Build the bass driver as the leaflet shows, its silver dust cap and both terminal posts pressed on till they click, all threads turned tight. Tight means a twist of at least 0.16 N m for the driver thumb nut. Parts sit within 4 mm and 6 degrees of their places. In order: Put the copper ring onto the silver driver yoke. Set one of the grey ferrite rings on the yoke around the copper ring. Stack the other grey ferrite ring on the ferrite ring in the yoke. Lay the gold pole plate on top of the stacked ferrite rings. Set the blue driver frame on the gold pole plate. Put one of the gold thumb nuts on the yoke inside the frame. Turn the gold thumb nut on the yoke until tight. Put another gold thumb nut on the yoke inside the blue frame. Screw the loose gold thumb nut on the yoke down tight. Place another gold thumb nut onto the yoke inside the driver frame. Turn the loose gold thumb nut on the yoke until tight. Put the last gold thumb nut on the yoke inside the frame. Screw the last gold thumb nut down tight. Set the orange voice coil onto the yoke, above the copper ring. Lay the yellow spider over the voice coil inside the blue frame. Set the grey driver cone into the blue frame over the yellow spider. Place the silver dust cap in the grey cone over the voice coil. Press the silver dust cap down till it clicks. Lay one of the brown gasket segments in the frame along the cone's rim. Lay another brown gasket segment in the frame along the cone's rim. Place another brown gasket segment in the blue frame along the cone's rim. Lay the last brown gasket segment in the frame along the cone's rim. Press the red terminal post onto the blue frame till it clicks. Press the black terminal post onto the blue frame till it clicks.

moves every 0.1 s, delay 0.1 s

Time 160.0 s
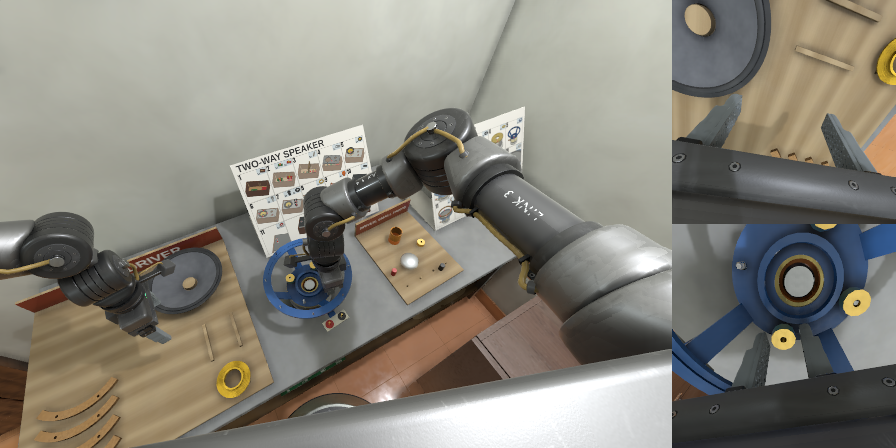C552 R495675333501600500460500592033e542567337 L400660305500600500555500416088e356559279

R500500500499439500500
R500500500499442500467
R500499500500458500500
R500499500500478500500
R500499500500492500500
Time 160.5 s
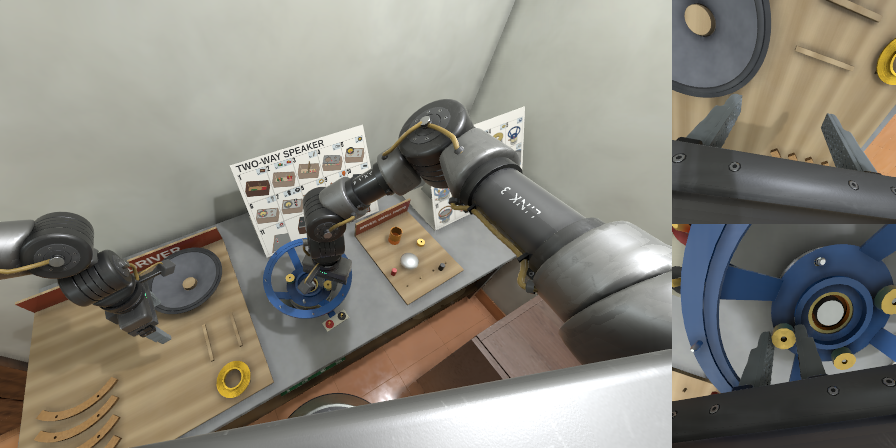C552 R495675334501600500405500530024e540564337 L400660305500600500555500416088e356559279

hold
hold
hold
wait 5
R500499500500522500500
R500499500500544500500
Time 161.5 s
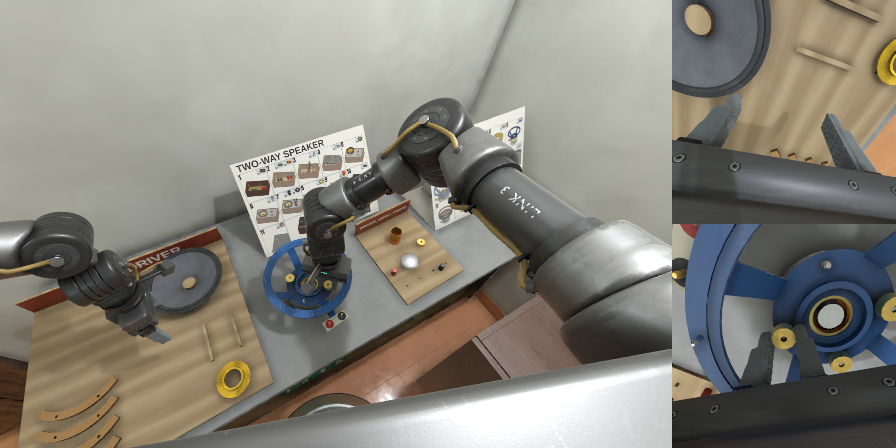C552 R495675333501600500404501526024e539563337 L400660305500600500555500416088e355559279

R500499500500559500500
R500499500500559500500
R500499500501560500500
R499499500501560500500
R499499500501561500500
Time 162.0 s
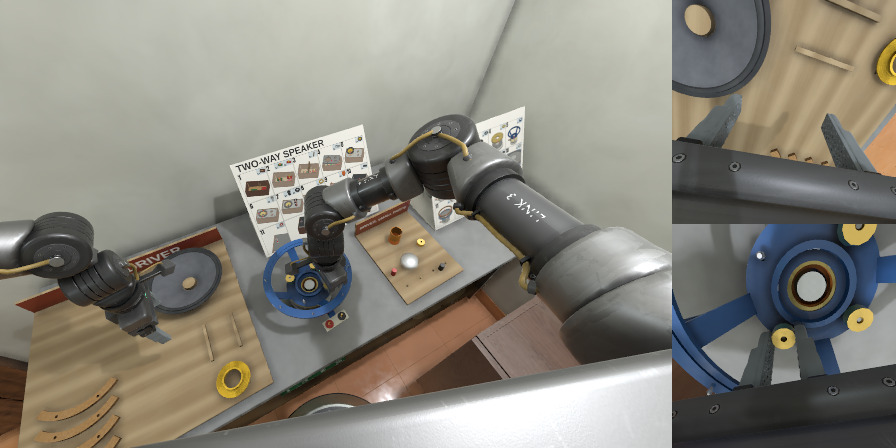C552 R495675333501600500456500590024e544570336 L400660305500600500555500416088e355559279

R499499500501560501500
R499499500501560501500
R499499501501560501500
R499499501501560500500
R499499501501560500500e504511497
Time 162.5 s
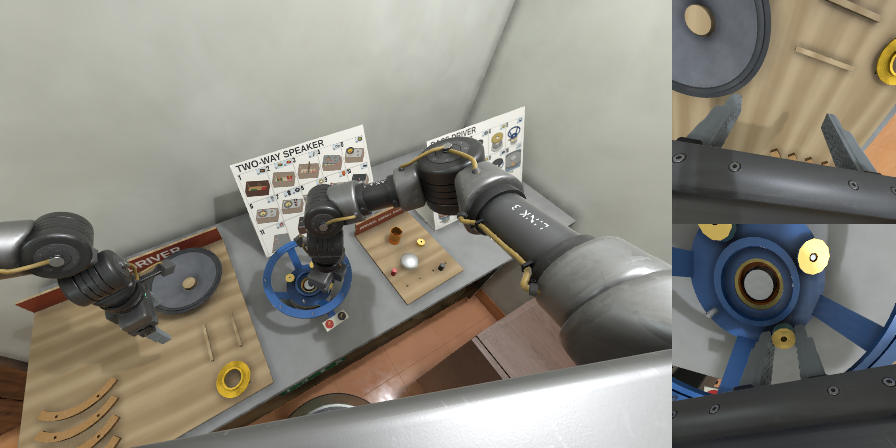C552 R495675333501600500553500585024e549578335 L400660305500600500555500416088e355559279

R500499501501560500500e502504499
R500499501501560500500e500497501
R500499501501560500500e500497501
R500499501501560500500e499498501
R500499501501560500500e500500500
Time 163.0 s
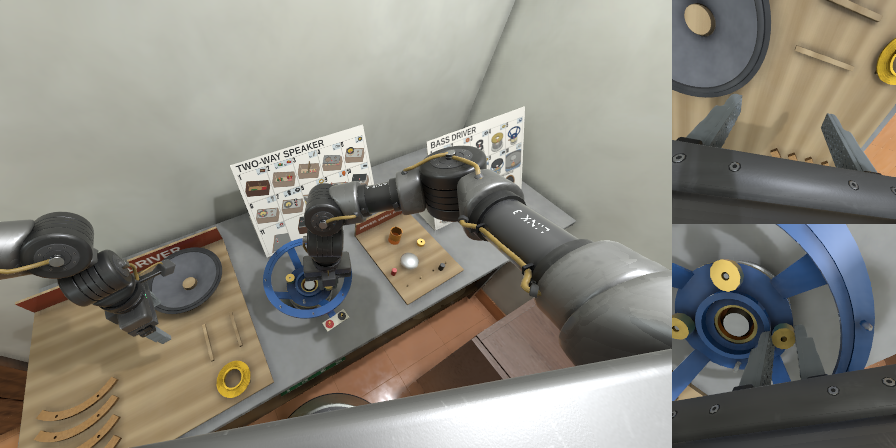C552 R495675333500600499600500502024e550581335 L400660305500600500555500416088e356559279

R500499501501560500500e499499500
R500499501501560500500e500500500
R501499501501560500500e499500500
R501499501500560500500e500501500
R501499501500560500500e499497501
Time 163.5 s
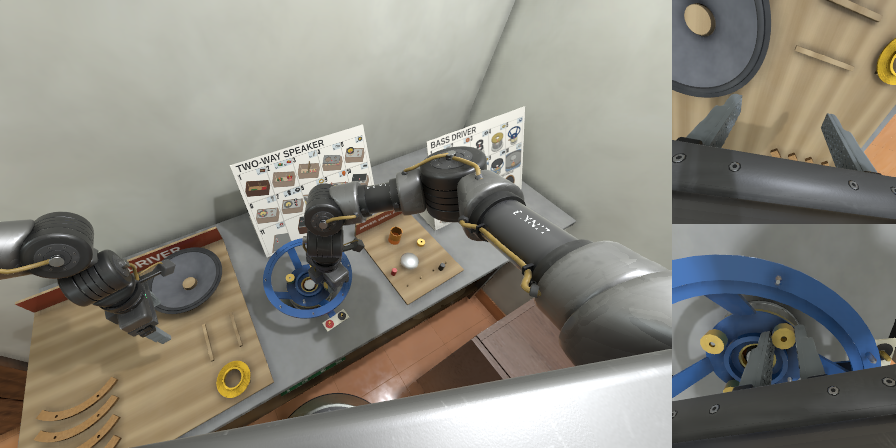C552 R495675333500600500556500417024e550581334 L400660305500600500555500416088e356559279

R501499501501560500500e500500500
R501499501501560500500e499497501
R501499500500560500500
R501499500500560500500e499498501
R501499500500559500500
